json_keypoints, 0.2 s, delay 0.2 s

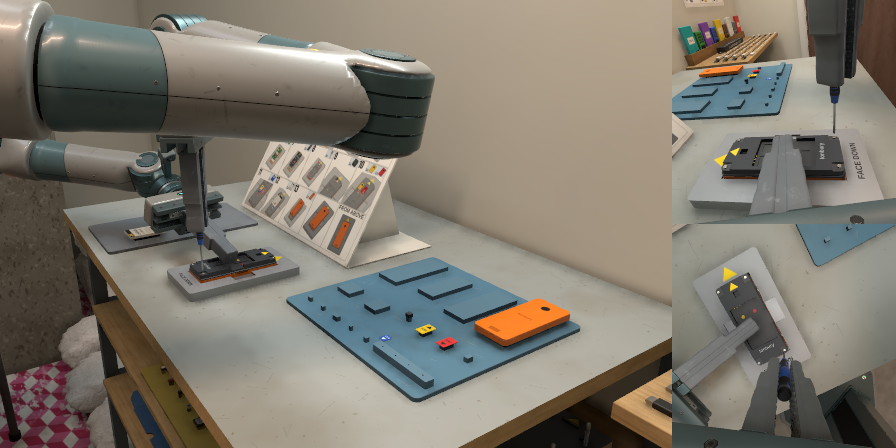R 441 -215 114, 1 0 -100, -89 -46 0, 12. L 505 -216 40, -27 -90 -33, -96 29 0, 0. Base. Camera -183 -811 402, 82 47 -33, 50 -87 0
{"right": {"points": [440.4, -215.0, 234.4, 455.3, -208.1, 114.4, 426.8, -222.7, 114.3]}, "left": {"points": [537.3, -107.7, 79.7, 495.2, -213.2, 39.6, 514.4, -218.9, 39.7]}, "base": [0.0, 0.0, 0.000]}

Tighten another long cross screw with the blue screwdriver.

{"right": {"points": [438.4, -216.9, 234.4, 440.2, -207.0, 114.4, 438.8, -227.1, 114.5]}, "left": {"points": [537.3, -107.7, 79.6, 495.3, -213.1, 39.3, 514.4, -218.9, 39.4]}}
